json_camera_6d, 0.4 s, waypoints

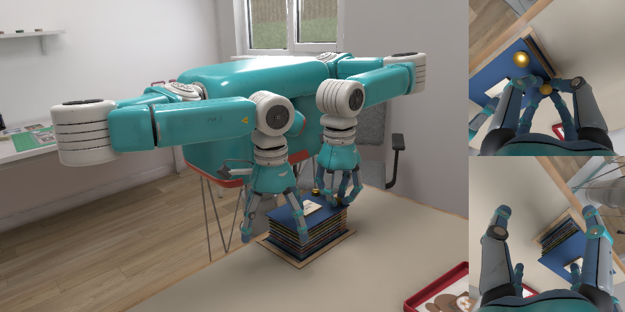R 77 125 664, 9 93 36, 77 -29 56, 126, tips 0 -73 123, 72 0 123, 0 73 123, -72 0 123. L 219 88 734, 8 93 35, 64 -32 70, 19, tips 0 15 121, 17 0 123, 0 -17 123, -15 0 122. Base. Camera 1308, -8 -93 -36
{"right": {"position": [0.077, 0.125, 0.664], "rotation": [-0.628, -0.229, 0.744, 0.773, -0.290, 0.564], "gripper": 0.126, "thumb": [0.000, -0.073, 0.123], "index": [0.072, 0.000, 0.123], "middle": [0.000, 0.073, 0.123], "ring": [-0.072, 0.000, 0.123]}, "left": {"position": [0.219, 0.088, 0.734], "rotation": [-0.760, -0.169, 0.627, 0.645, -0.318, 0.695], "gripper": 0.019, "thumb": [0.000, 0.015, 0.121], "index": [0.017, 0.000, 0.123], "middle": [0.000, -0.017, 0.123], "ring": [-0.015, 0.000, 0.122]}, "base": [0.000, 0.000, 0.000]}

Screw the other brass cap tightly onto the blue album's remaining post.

{"right": {"position": [0.077, 0.127, 0.665], "rotation": [-0.627, -0.231, 0.744, 0.776, -0.277, 0.567], "gripper": 0.117, "thumb": [0.000, -0.073, 0.123], "index": [0.073, 0.000, 0.123], "middle": [0.000, 0.066, 0.126], "ring": [-0.072, 0.000, 0.123]}, "left": {"position": [0.219, 0.087, 0.733], "rotation": [-0.917, -0.068, 0.393, 0.391, -0.356, 0.849], "gripper": 0.027, "thumb": [0.000, 0.019, 0.121], "index": [0.021, 0.000, 0.123], "middle": [0.000, -0.022, 0.123], "ring": [-0.020, 0.000, 0.122]}, "base": [0.000, 0.000, -0.001]}
